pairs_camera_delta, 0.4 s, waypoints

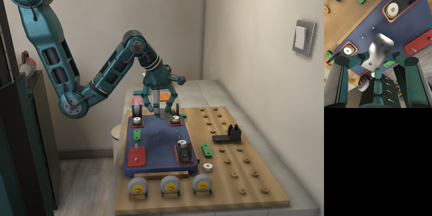R -12 7 943, 2 91 40, -90 19 -38, 42, tips 0 -32 153, 24 14 151, -25 14 151. Base. Camera 1323, -1 -92 -40

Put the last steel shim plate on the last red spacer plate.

position x=-78 y=+74 z=-69 rotation rx=-0.1 ry=+19.3 rz=+8.7 grip=-15 thumb thumb_x=+0 thumb_y=+5 thumb_z=-1 index index_x=-4 index_y=-3 index_z=-2 middle middle_x=+3 middle_y=-2 middle_z=-1 | base forward=+0 left=+0 turn_left=+0.0
